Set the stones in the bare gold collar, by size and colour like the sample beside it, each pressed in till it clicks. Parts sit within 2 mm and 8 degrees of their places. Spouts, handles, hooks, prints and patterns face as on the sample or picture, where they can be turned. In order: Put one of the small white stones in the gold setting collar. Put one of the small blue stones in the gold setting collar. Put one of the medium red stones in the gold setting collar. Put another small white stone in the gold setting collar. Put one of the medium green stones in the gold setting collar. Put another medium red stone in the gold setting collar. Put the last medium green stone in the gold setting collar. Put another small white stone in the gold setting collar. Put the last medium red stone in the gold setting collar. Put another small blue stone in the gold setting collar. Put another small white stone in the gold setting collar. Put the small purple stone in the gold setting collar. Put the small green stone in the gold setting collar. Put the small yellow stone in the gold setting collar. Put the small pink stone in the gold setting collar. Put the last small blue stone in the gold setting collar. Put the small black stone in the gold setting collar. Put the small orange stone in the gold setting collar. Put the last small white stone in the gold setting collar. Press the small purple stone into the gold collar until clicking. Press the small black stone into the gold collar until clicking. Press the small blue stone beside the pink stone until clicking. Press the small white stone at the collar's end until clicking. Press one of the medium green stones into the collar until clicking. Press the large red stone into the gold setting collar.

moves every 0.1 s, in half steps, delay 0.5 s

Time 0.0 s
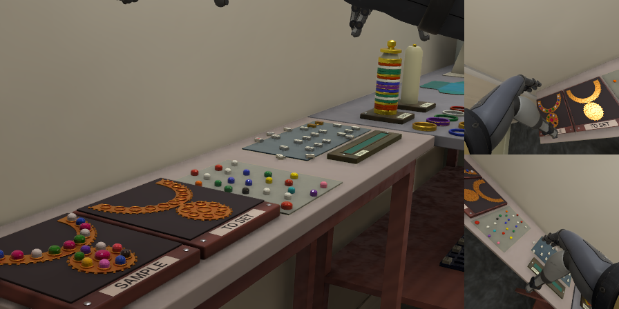C514 R574523568500600500406500533096t515488623i521606624m504606625r487607622l472604602e657527561 L485507478500600500594500467096t515512623i521394624m504394625r487393622l472396602e515490395

hold
Rm500498500
Ri498500500m500481499r500489501l500498501
Ri496500500m500456485r500458494l502476507
Ri495500500m502444462r502436467l506446496
Rm502457456r503447447l507438468
Ri498500500m502481467r502475452l504461454
Rm501495486l502487462
Rm500498493l500501484
Rt500501500i499499500m500500495r500500498l501500495
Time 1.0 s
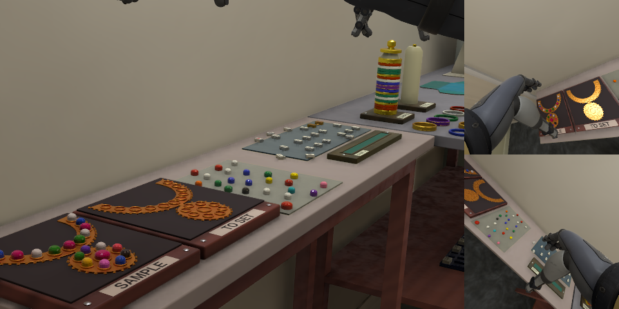C514 R574523568500600500406500533087t515488623i518605624m504574618r487579621l473591608e657527561 L485507478500600500594500467096t515512623i521394624m504394625r487393622l472396602e515490395

R490504501t500509501i499491501l501500497 L500494497
R476510503t500512501i500489501 L498488494
R457518506t500514500i500485497 L496480490
R438526509t500512494i500487490 L495474486
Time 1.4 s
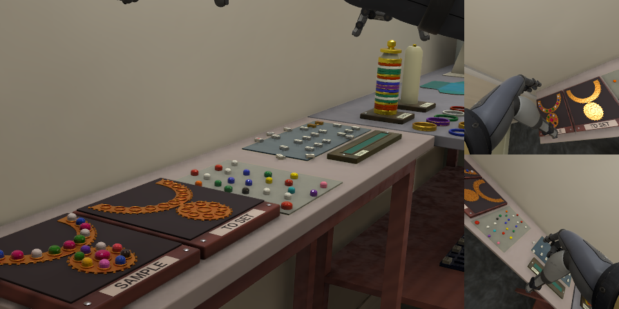C514 R574523568500600500406500533072t515488623i516605624m506544578r490540568l478539563e657527561 L485507478500600500594500467096t515512623i521394624m504394625r487393622l472396602e515490395

R428530509t500513487i501485483 L494470484
R427532511t500512484i501489486 L494468484
R428534509t501510487i502490492 L495474488
R430536508500502503500t501513493i501490498 L498482491
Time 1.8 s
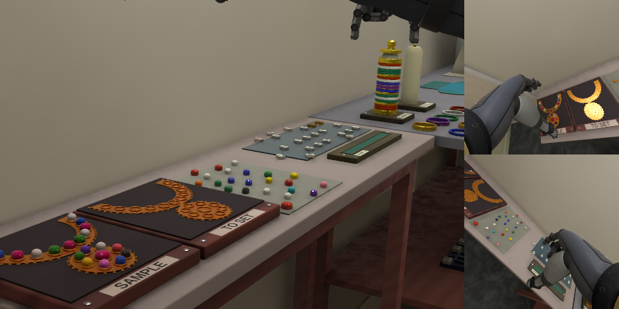C514 R570524568500600500406500533057t515497624i515595625m506544574r490540567l479539560e656525561 L485505477500600500594500467096t515512623i521394624m504394625r487393622l472396602e515490395

R428538509i501488500 L499490496
R430540511t501512499i500495500e446434499
R431540510t501507500i501495500e438448499
R433542508t500500499i501495497m500500499r500501498l500500499e434458497
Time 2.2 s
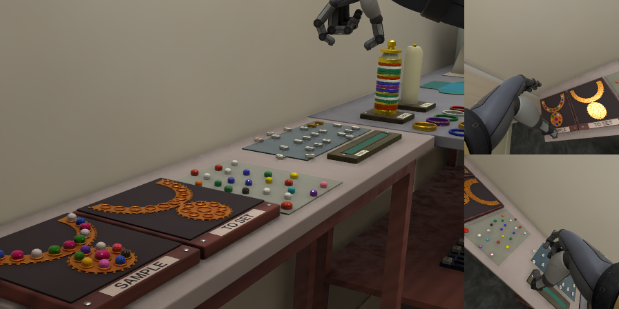C514 R555531571501600500406501533032t516514611i516577609m506544574r490540566l479539560e654512563 L483499474500600500594500467096t515512623i521394624m504394625r487393622l472396602e516487394

R436546508501502502500t500495500i501498500m500500501r500501500l500500501e431468497
R437548507t500499500m500500501l500500501
R439550506t500502500i499501501l500500501
R441554509t500504500
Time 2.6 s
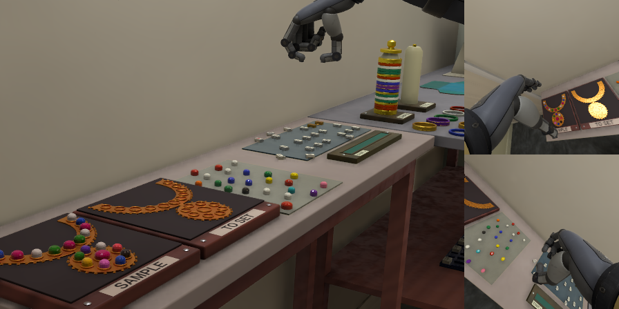C514 R539540573500600500406501534013t517527606i517567608m506544574r490540566l479539560e644495563 L483497473500600500594500467096t515512623i521394624m504394625r487393622l472396602e516485394

R446560508t500505499i500494498m500500499r500500499l500500499
R451564505t501511496i502488495m500500497r500500497l501500497
R457566506498502501500t500502499i500497499m500500499r500500499l500500499
R464570505t500498501i499505502m500500501r500500501e438514487
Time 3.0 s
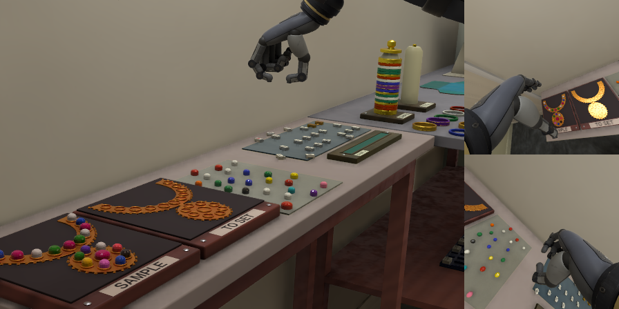C514 R525550575501600500406500535013t517526606i518564608m506544574r490541566l479539560e629487563 L483497473500600500594500467096t515512623i521394624m504394625r487393622l472396602e516485394

R476566503l500500501e450512488
R486556502r500500501
R493544501
R498528501
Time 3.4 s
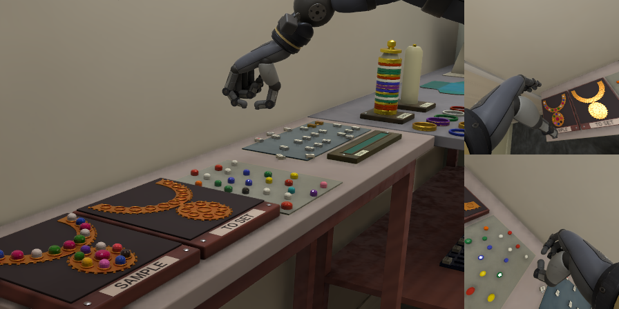C514 R514564576500600500406500535001t518534604i519557605m506544572r490540565l479539558e613488561 L483497473500600500594500467096t515512623i521394624m504394625r487393622l472396602e516485393

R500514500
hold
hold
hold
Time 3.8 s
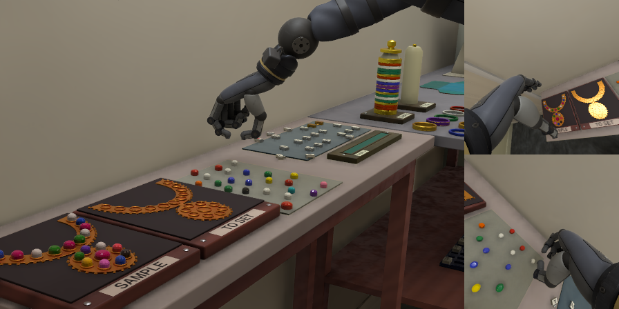C514 R509577577500600499406501535009t517530606i518564608m506544574r490540566l478539559e603492559 L483497473500600500594500467096t515512623i521394624m504394625r487393622l472396602e516485394

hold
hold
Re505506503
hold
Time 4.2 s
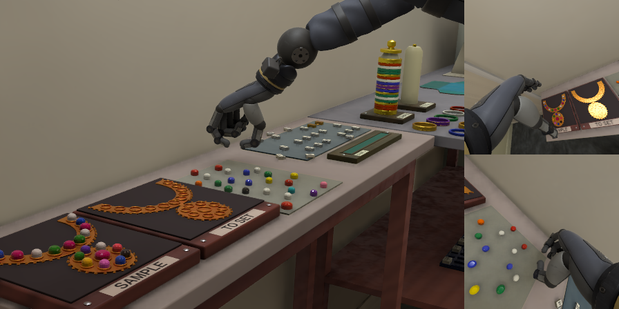C514 R509580577500600499406500535009t517530606i518564608m506544574r490540566l478539559e601493559 L483497473500600500594500467096t515512623i521394624m504394625r487393622l472396602e516485394

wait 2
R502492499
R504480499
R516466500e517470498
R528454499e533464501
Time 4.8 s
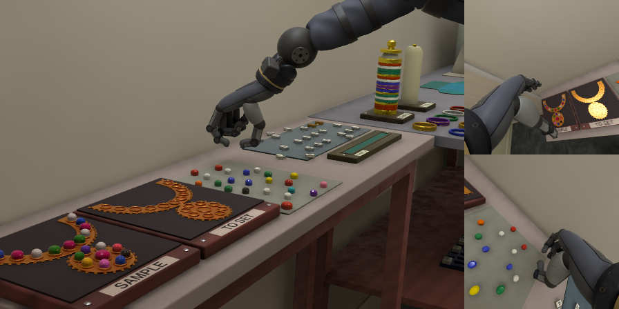C514 R509580577500600500406500535009t517530606i518564608m506544574r490540566l478539559e601494559 L483497473500600500594500467096t515512623i521394624m504394625r487393622l472396602e516485394

R547448496e560470508
R565450496
R577454497
R582460497
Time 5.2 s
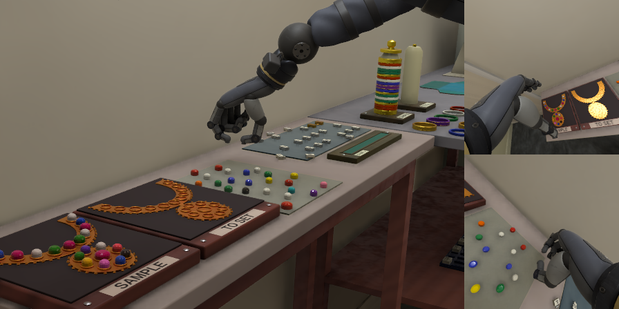C514 R509578577500600500406500535009t517530606i518564608m506544574r490540566l478539559e602493559 L483497473500600500594500467096t515512623i521394624m504394625r487393622l472396602e516485394

R584466496
R581470496
R565478496
R547486496
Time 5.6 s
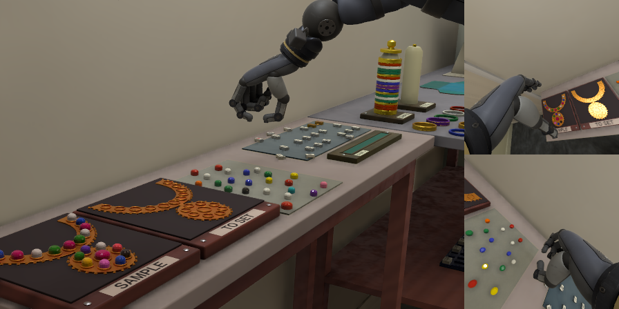C514 R519568577500600500407500535009t517530606i518564608m506544574r490540566l478539559e615486561 L483497473500600500594500467096t515512623i521394624m504394625r487393622l472396602e516485394

R524494497
hold
hold
hold
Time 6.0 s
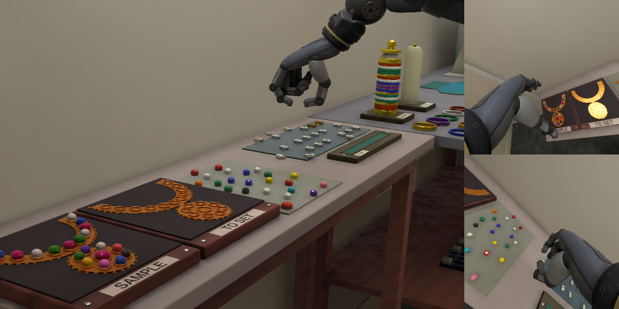C514 R539559576499600500407499536009t517530606i518564608m506544574r490540566l478539559e638490563 L483497473500600500594500467096t515512623i521394624m504394625r487393622l472396602e516485394

R501500502
R503500503
R507500508501502502500
R512498516501506502500
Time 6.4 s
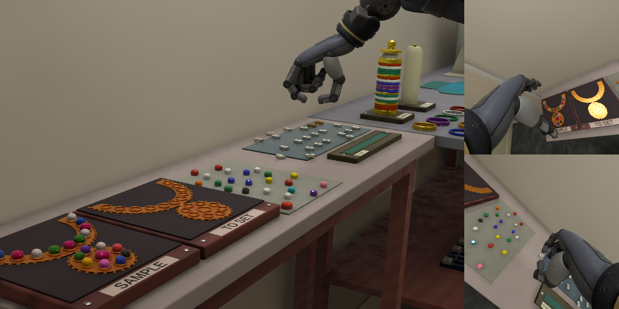C514 R543558575500600499406500535009t517530606i518564608m506544574r490540566l478539559e645497564 L483497473500600500594500467096t515512623i521394624m504394625r487393622l472396602e516485394

R515500524500508500500
R521502530501508502500e520520499
R523504533501510502500e523530499
R523508533500512500500e521546500
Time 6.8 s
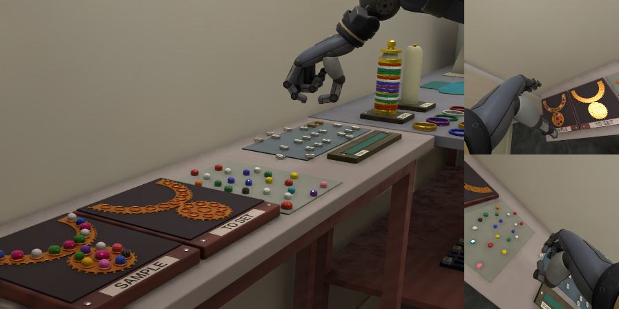C514 R543558576500600500407500536009t517530606i518564608m506544574r490540566l478539559e645497564 L483497473500600500594500467096t515512623i521394624m504394625r487393622l472396602e516485394

R521514530498510501500e514554498
R515520524497510500500e514558498
R507522518497508500500e502562499 Le502500499
R497526508496506501500e493568498
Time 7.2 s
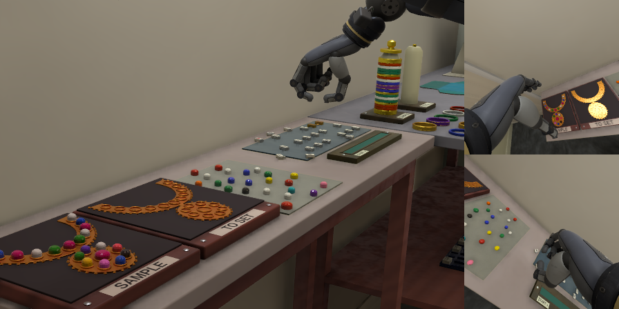C514 R547558582499600500409499541009t517530606i518564608m506544574r490540566l478539559e649501563 L483497473500600500594500467096t515512623i521394624m504394625r487393622l472396602e516485394

R483524499496504501500e480564499
R474528488496500498500
R459520480497498500500
R450514470497496500500
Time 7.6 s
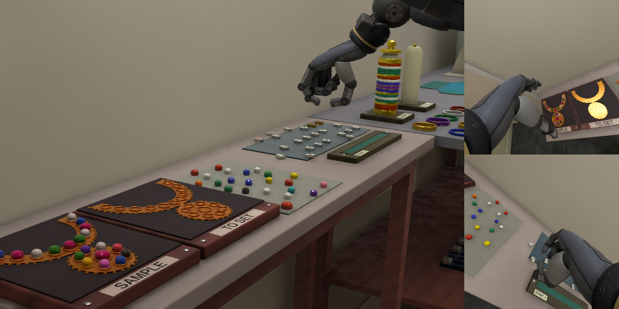C514 R551562588498600499413499548009t517530606i518564608m506544574r490540566l478539559e653513563 L483497473500600500594500467096t515512623i521394624m504394625r487393622l472396602e517486394

R443506465499492498500e438548496
R439498460502490499500e434534497
R436490457503490500500e432526495
R439484458503490500500e434520494
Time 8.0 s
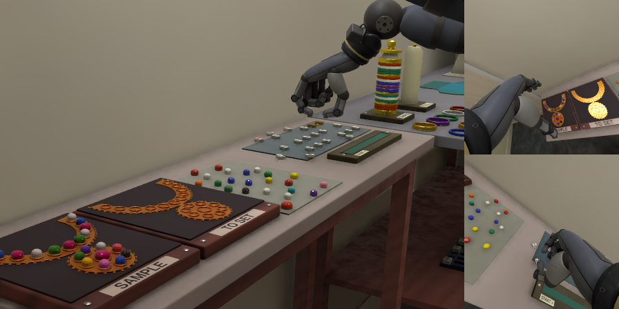C514 R547567587498600495413501550009t517530606i518564608m506544574r490540566l478539559e649528563 L483497473500600500594500467096t515512623i521394624m504394625r487393622l472396602e517485393

R445480461504490499500e439510494
R451478466506492500500
R460480469506494500500
R470484475504494499500
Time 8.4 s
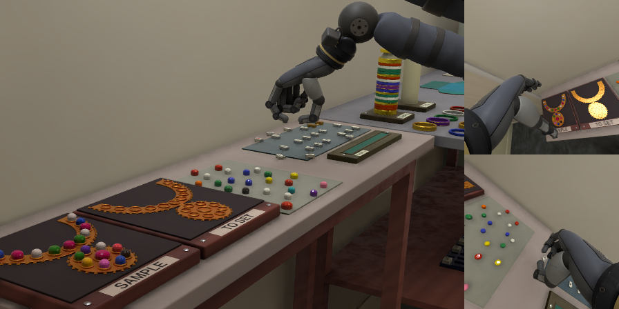C514 R534568579499600495410501544009t517530606i518564608m506544574r490540566l478539559e635539562 L483497473500600500594500467096t515512623i521394624m504394625r487393622l472396602e517485393

R481486485503496500500
R491492492
hold
hold
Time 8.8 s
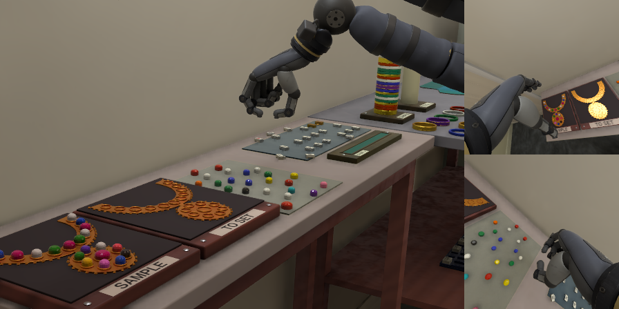C514 R522564570500600498408500538009t517530606i518564608m506544574r490540566l478539559e622542561 L483497473500600500594500467096t515512623i521394624m504394625r487393622l472396602e517485393

R500518500500498500500
R500540500
R500564500
R500578500
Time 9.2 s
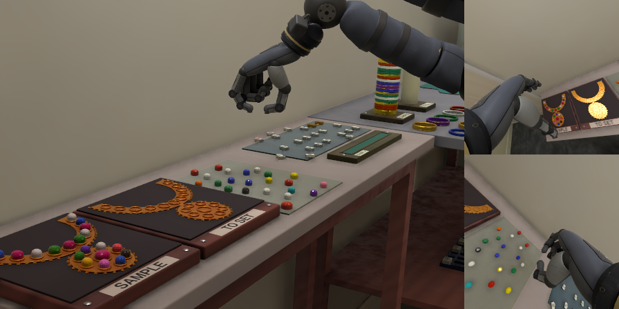C514 R518562567500600500407500536009t517530606i518564608m506544574r490540566l478539559e616542560 L483497473500600500594500467096t515512623i521394624m504394625r487393622l472396602e517485393

R502574499e516518494
R502560499
R500540500
R499526498
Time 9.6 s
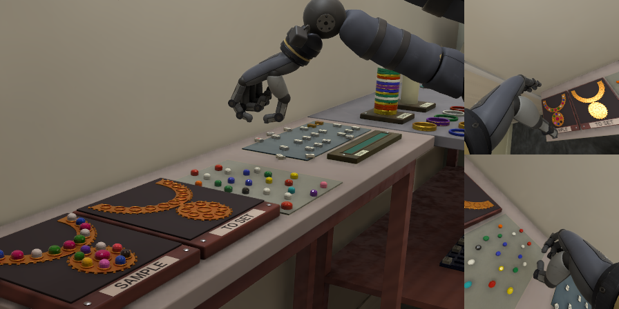C514 R518568568500600500406500535009t517530606i518564608m506544574r490540566l478539559e617544559 L483497473500600500594500467096t515512623i521394624m504394625r487393622l472396602e517485393

R500512500
hold
hold
hold
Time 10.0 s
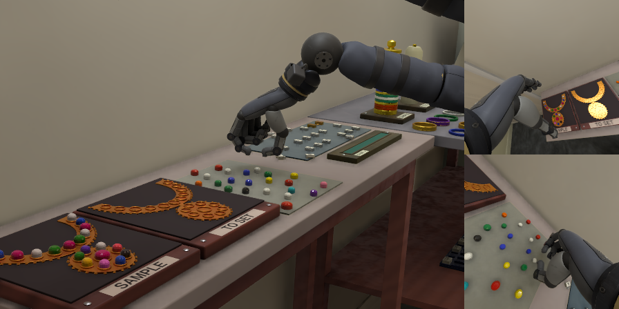C514 R518583567500600500406500535009t517530606i518564608m506544574r490540566l478539559e620548558 L483497473500600500594500467096t515512623i521394624m504394625r487393622l472396602e517485393

hold
R502500499
R503504497
R502514499
R500520500
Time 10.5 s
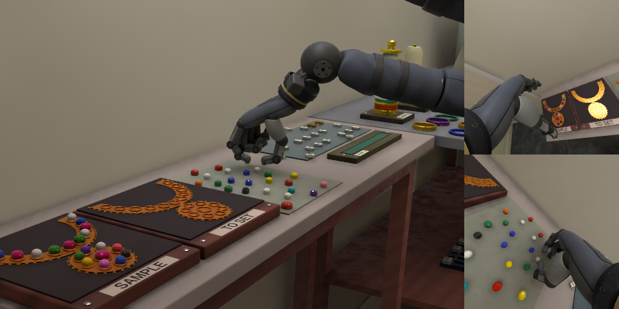C514 R518585567500600500406500535009t517530606i518564608m506544574r490540566l478539559e620549557 L483497473500600500594500467096t515512623i521394624m504394625r487393622l472396602e517485393

R499522498
R502518499
R502510499
hold
hold
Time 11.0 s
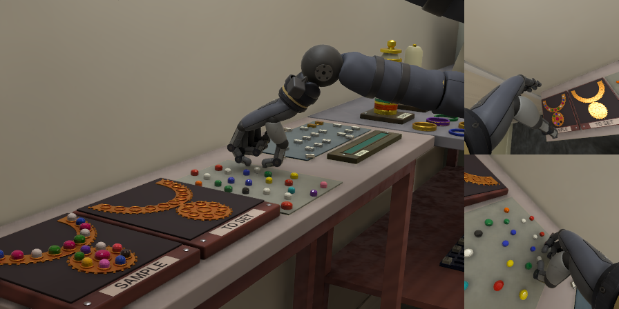C514 R518587567500600500406500535009t517530606i518564608m506544574r490540566l478539559e621550557 L483497473500600500594500467096t515512623i521394624m504394625r487393622l472396602e517485393

hold
R502498499t500505500i500496500
R502490499
R500490500i500495500
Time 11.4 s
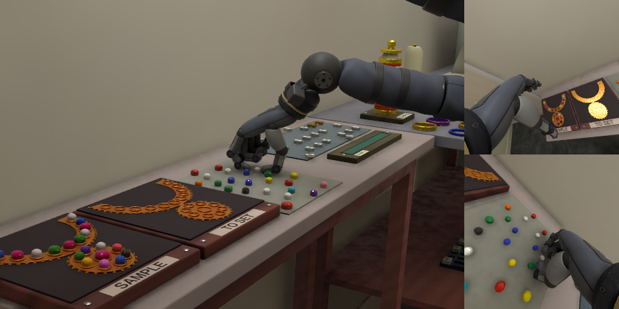C514 R518589567500600500406500535009t517530606i518564607m506544574r490540566l478539559e621551557 L483497473500600500594500467096t515512623i521394624m504394625r487393622l472396602e517485393

Ri500495500
hold
Rt500501500i500495500
Rt500502500i500495500
Rt500498500i500499500
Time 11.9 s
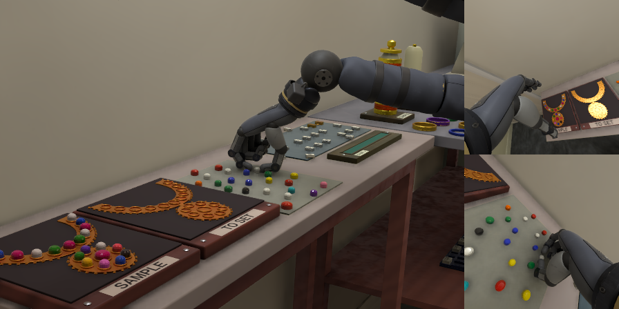C514 R518588567500600500406500535004t517534606i518561608m506543574r490540566l478539559e621551557 L483497473500600500594500467096t515512623i521394624m504394625r487393622l472396602e517485393

Rt501501498i501498498m500500499r500500499
Rt501504497i501497497m500500497r500500497l501500497
R500498500t501505498i501495498
R497480497500496500500m500500497r500500497
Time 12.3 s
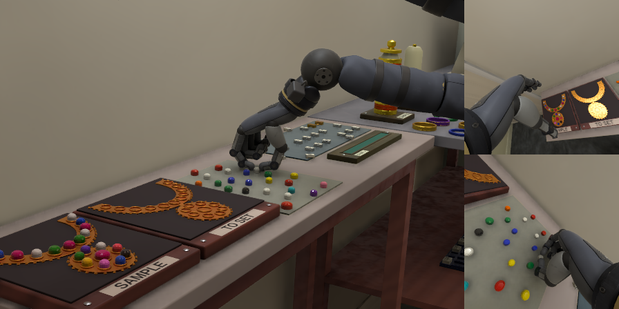C514 R518588567500600500406500535001t517535606i518557608m506543574r490540566l478539559e621551557 L483497473500600500594500467096t515512623i521394624m504394625r487393622l472396602e517485393

R491462487500492500500m500500497r500500497l501501498
R471454464500490500500m500500497l501501498
R450456440500488500500m500500497r500500497l500500498
R438466426500488500500m500500497r500500497l500500498
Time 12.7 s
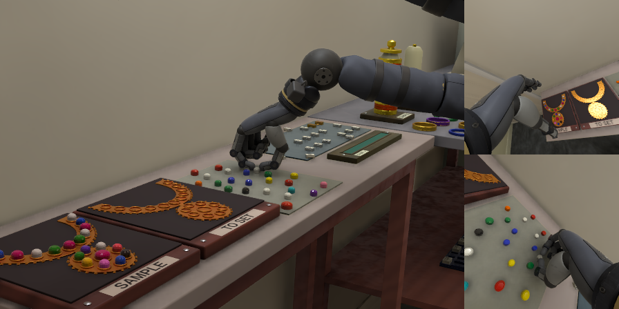C514 R518588567500600500406500535001t518534606i519556608m506544572r490540564l479539558e621551557 L483497473500600500594500467096t515512623i521394624m504394625r487393622l472396602e517485393

R434478422500488500500
R436486421500486500500m500500497r500501497l500501498
R436492421501486502500
R436494421501488502500
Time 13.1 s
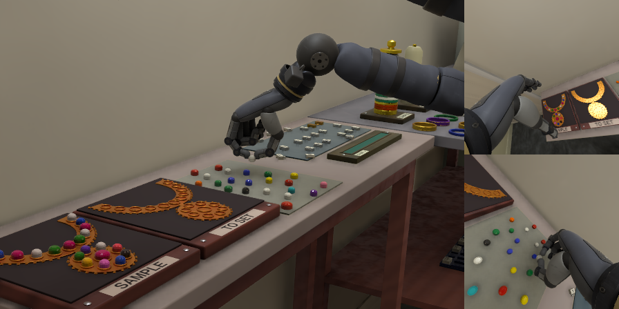C514 R516582563500600500405500531001t518534606i519556608m506544569r490540561l479540555e617549557 L483497473500600500594500467096t515512623i521394624m504394625r487393622l472396602e517485393

R433496420500488500500i501495497m500501498r500501499l500501499
R433498420500486500500
R435500419500486500500
R436500421498488501500r499501499e438488453
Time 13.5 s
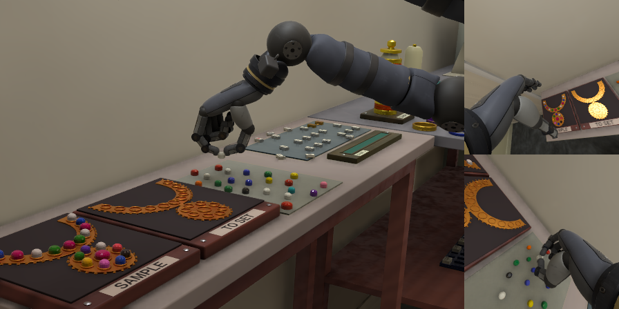C514 R501576547500600500402500521001t518534606i519556608m506544566r490540559l479540553e601551551 L483497473500600500594500467096t515512623i521394624m504394625r487393622l472396602e517485393

R436500421500488503500
R436500421501488502500
R436504421500486500500
R440506428500486500500
